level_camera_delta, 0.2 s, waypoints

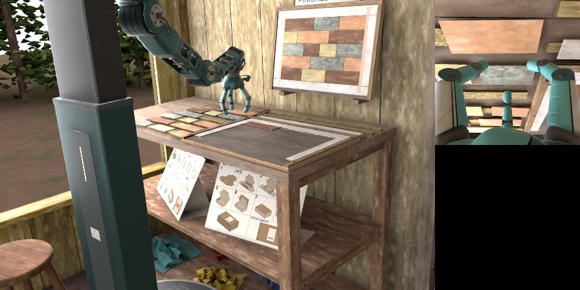R 41 409 1839, 0 100 0, 20 0 -98, 79, tips 0 -48 152, 42 24 152, -42 24 152. Base. Camera 452, -2 29 96, 100 8 0

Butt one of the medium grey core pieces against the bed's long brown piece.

R499511499500500499501t500500500i500500500m500500500 B500500500
